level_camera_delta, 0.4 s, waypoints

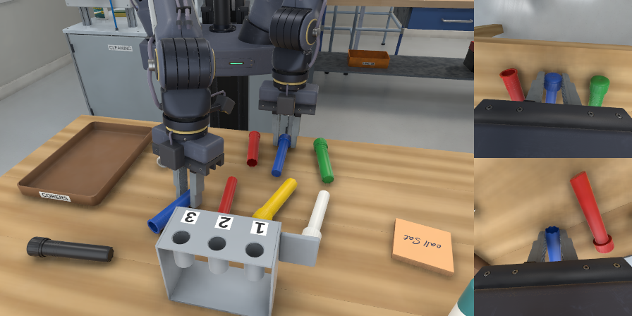R -89 374 418, -7 99 -10, 82 0 -57, 21. L 95 373 590, -1 100 -6, 97 0 -26, 26. Camera 389, -1 58 82, 100 2 0

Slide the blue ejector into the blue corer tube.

R497452517500487500479 L497453493500512500474
